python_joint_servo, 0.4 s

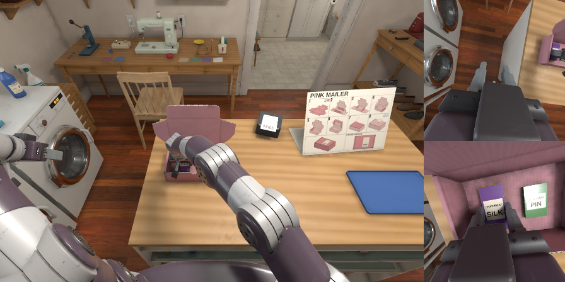R joints -35 68 12 47 -19 37 48, 587 124 899, 34 0 -94, 0 -100 0, 48. L joints 52 8 31 85 39 42 -77, 425 500 1149, 53 0 -84, 0 -100 0, 36. Torso joints 774. Base. Head 0 47. Camera 23 3 1650, 68 0 -73, 0 -100 0
right.servo_j([-0.607, 1.191, 0.217, 0.816, -0.331, 0.650, 0.841])
right.gripper.move(0.048)
left.servo_j([0.904, 0.136, 0.534, 1.477, 0.674, 0.738, -1.351])
left.gripper.move(0.036)
torso.move(0.774)
base.move(0.000, 0.000, 0.000)
head.move(-0.001, 0.821)

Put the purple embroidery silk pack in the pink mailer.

right.servo_j([-0.607, 1.196, 0.215, 0.812, -0.330, 0.652, 0.840])
right.gripper.move(0.062)
left.servo_j([0.904, 0.137, 0.534, 1.477, 0.674, 0.738, -1.351])
head.move(0.001, 0.821)
